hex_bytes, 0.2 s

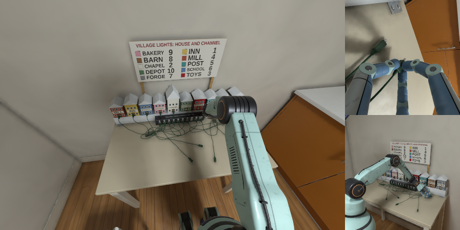R 439 662 586, 80 58 15, 48 -47 -74, 8, tips 0 -14 146, 7 4 143, -12 7 146. Base. Camera 1503, 0 71 70, 100 0 0

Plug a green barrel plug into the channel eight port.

83281D7CD800800800FFF800800800800800800800800800800800800
